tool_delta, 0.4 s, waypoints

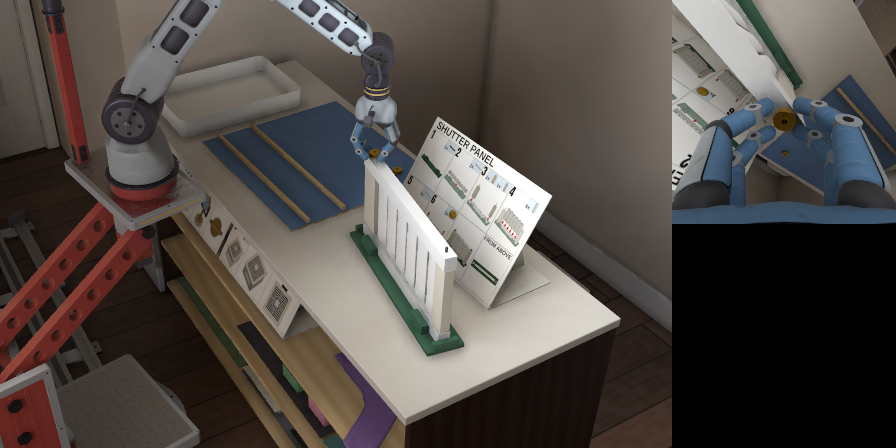R 87 1137 1871, 0 100 0, -97 0 24, 20, tips 18 -18 147, 18 18 146, -18 18 147, -18 -18 147. Base. Camera 1404, 0 58 81, 100 0 0

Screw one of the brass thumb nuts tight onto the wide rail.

R500500499500500516485t500508500i500493500m500492500r500508500 B500500500
